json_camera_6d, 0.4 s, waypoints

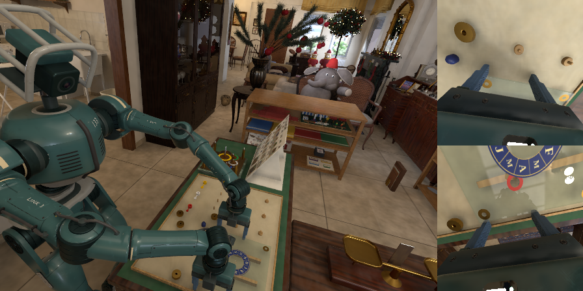R -22 424 661, -9 88 46, 95 22 -23, 87. L 49 327 856, -8 86 50, 95 22 -23, 86. Base. Camera 714, 9 -88 -47
{"right": {"position": [-0.022, 0.424, 0.661], "rotation": [0.308, -0.418, 0.854, 0.947, 0.219, -0.235], "gripper": 0.087}, "left": {"position": [0.049, 0.327, 0.856], "rotation": [0.309, -0.453, 0.836, 0.947, 0.222, -0.230], "gripper": 0.086}, "base": [0.000, 0.000, 0.000]}

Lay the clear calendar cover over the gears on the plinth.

{"right": {"position": [-0.017, 0.412, 0.672], "rotation": [0.316, -0.438, 0.842, 0.945, 0.221, -0.240], "gripper": 0.086}, "left": {"position": [0.043, 0.329, 0.839], "rotation": [0.303, -0.432, 0.849, 0.949, 0.221, -0.226], "gripper": 0.086}, "base": [0.000, 0.000, 0.000]}
